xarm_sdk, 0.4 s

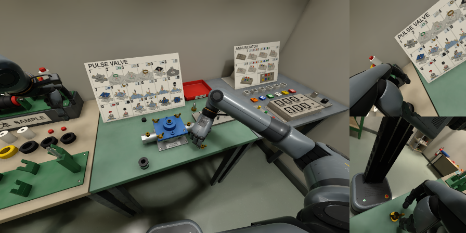R 440 -175 35, 0 0 -100, -65 76 0, 10, tips 16 28 124, 25 65 125, 6 44 75, -13 40 66. L 521 327 235, 0 0 -100, -97 -26 0, 46, tips 17 -4 124, 27 -89 125, 6 -44 75, -13 -40 66. Base. Head -8 45. Camera 131 -11 534, 70 -10 -71, -14 -99 0
right.set_servo_cartesian([440.1, -175.0, 34.7, 179.9, 0.1, -139.5])
right.set_gripper_position(90)
right.move_thumb(16.4, 27.7, 123.7)
right.move_index(25.1, 64.7, 124.7)
right.move_middle(5.6, 44.0, 74.6)
right.move_ring(-13.1, 40.2, 66.5)
left.set_servo_cartesian([520.9, 327.3, 235.1, -179.9, -0.2, -75.1])
left.set_gripper_position(409)
left.move_thumb(17.0, -3.6, 123.7)
left.move_index(27.4, -88.8, 125.2)
left.move_middle(5.6, -43.9, 74.8)
left.move_ring(-13.1, -40.4, 66.3)
base.move(0.0, 0.0, 0.0)
head.move(-7.9, 45.0)

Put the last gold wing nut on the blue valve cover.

right.set_servo_cartesian([440.3, -175.1, 21.3, 180.0, 0.1, -139.5])
right.set_gripper_position(88)
right.move_thumb(16.5, 27.9, 123.8)
right.move_index(24.7, 64.9, 124.8)
right.move_middle(5.6, 43.8, 74.6)
right.move_ring(-13.1, 40.2, 66.6)
left.set_servo_cartesian([520.8, 327.2, 235.1, -179.9, -0.1, -75.1])
left.set_gripper_position(410)
left.move_thumb(17.3, -3.4, 123.7)
left.move_index(27.7, -88.9, 125.2)
left.move_middle(5.6, -43.9, 74.9)
left.move_ring(-13.3, -40.3, 65.8)
head.move(-8.0, 45.0)
